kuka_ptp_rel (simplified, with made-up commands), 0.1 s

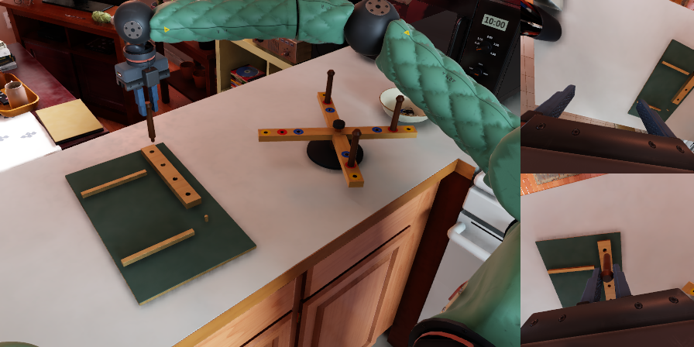R joints 110 11 -104 65 -69 89 53, 931 60 1069, 0 -1 -100, -3 -100 1, 21. L joints 132 52 -117 76 112 -103 20, 826 524 1243, 0 0 -100, 0 -100 0, 110. Torso joints 557. Camera 44 547 1655, 56 -55 -62, -69 -73 2

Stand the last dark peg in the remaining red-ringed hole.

R: PTP_REL {A1 0.91, A2 1.31, A3 0.56, A4 1.24, A5 0.64, A6 0.89, A7 0.12}
R: GRIP(10.6)
